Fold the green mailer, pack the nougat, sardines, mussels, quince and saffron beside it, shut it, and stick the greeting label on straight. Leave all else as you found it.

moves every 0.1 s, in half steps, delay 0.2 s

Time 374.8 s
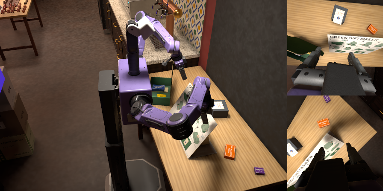C539 R582744501525596488459500409072e535687430 L556731589534594505514500401090e491663654

B500500559
B500500550
R501500498 L501500498 B500500541
L501500496 B500500532
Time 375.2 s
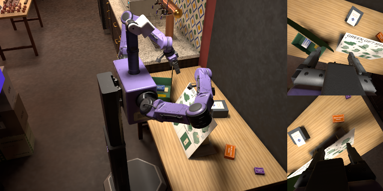C539 R588744524527596493478499402072e555687445 L545731605532594511533500406090e468663656

R502500496 B500500521
L501500498500502500500 B500500510
R500500496 L501500498
hold
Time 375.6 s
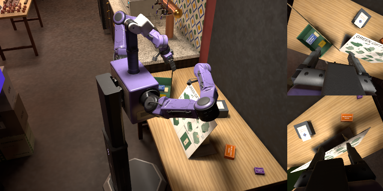C539 R590744535527596496488499401072e564687454 L539731612531594514542500409090e457663655

hold
hold
hold
R536506475
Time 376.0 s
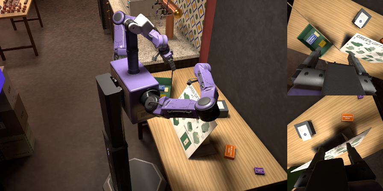C539 R590744535527596496488500401072e565687454 L539731612531594514542500409090e457663655

R570514448
R597526428
R601536423
R599546424e489556462
R594550424
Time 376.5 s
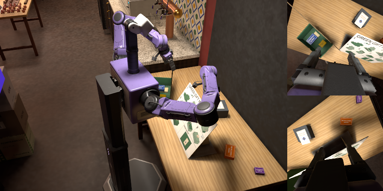C539 R599746529527596496488500401072e563692449 L538731612531594514542500409090e457663656

R590556424
R587558425
R585564425
R583566424
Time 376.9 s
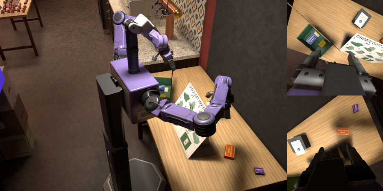C539 R616754515527596496488500401072e561701443 L539731612531594514542500409090e457663656

R582568423501500498500
R578568421
R576568420
R574570420
